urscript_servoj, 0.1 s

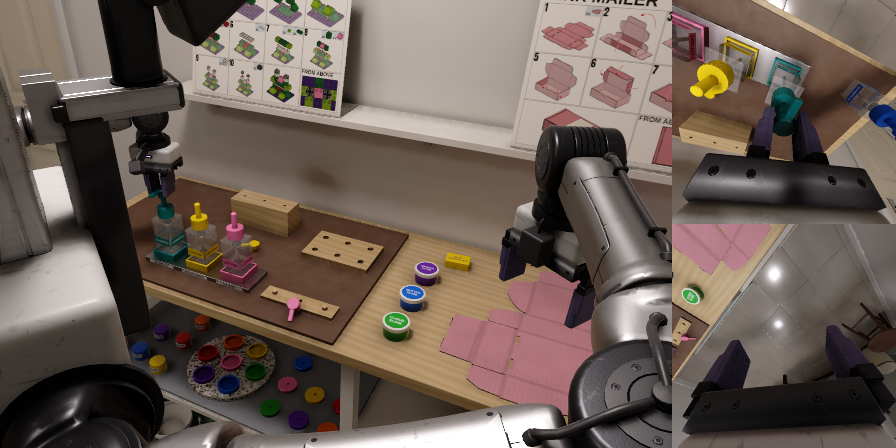R joints 107 36 -92 89 104 -98 54, 560 -187 327, 0 0 -100, 0 -100 0, 94. L joints 82 110 -82 115 93 -89 -129, 271 597 194, 0 0 -100, -72 70 0, 25. Torso joints 345. Base. Camera 70 -513 728, 44 74 -51, 87 -50 1
servoj([1.8749, 0.6288, -1.6139, 1.5599, 1.8155, -1.7086, 0.9428]) # right
rq_move(0) # right
servoj([1.4326, 1.9142, -1.4333, 2.0087, 1.6147, -1.5585, -2.2469]) # left
rq_move(187) # left
set_torso([0.345])
set_base([0.000, 0.000, 0.0000])

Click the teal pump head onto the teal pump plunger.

servoj([1.4262, 1.9116, -1.4453, 2.0059, 1.6090, -1.5419, -2.2475]) # left
rq_move(149) # left
set_base([0.000, 0.000, -0.0004])
